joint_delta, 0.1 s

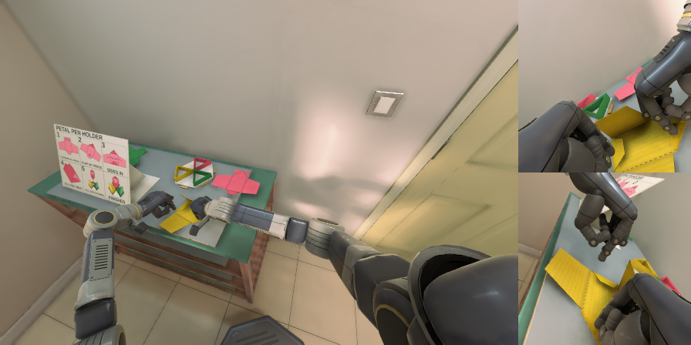R joints 4 45 -71 64 24 -34 28, 559 130 27, 15 21 -97, 77 59 25, 0, tips 21 44 81, 18 46 123, 6 43 74, -10 40 66, -22 39 59. L joints 39 29 -28 72 63 -63 -55, 597 222 73, 25 -30 -92, -76 53 -38, 0, tips 21 -44 80, 17 -46 124, 6 -43 75, -10 -40 66, -22 -39 59. Torso joints 591. Base. Camera 113 -19 676, 70 -17 -70, -23 -97 0

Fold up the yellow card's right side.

R497498498492500502500500t501500500i500499500m500501501r500500500l500500500 L565441540499595459362500t500500500i499498501m500500500r500500500l500500500 B500500500
